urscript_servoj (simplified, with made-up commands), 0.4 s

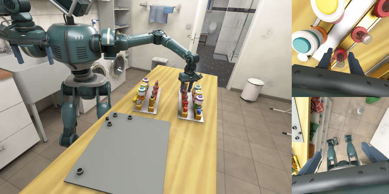R joints 122 28 -88 108 -58 97 -97, 347 -63 1152, 0 0 -100, 0 -100 0, 110. L joints 69 114 -87 83 -79 75 -23, 185 692 922, 0 0 -100, 15 -99 0, 43. Torso joints 388. Base. Camera 1007 332 1383, -84 11 -52, 9 99 6
right: servoj([2.1229, 0.4810, -1.5335, 1.8773, -1.0125, 1.6915, -1.7007])
right: rq_move(0)
left: servoj([1.2009, 1.9885, -1.5123, 1.4457, -1.3859, 1.3147, -0.4076])
left: rq_move(155)
set_torso([0.388])
set_base([0.000, 0.000, 0.0000])

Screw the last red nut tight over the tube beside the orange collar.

right: servoj([2.1230, 0.4806, -1.5335, 1.8764, -1.0124, 1.6919, -1.7009])
left: servoj([1.1345, 1.9918, -1.4844, 1.4483, -1.3547, 1.2873, 0.4672])
set_base([0.000, 0.000, -0.0003])
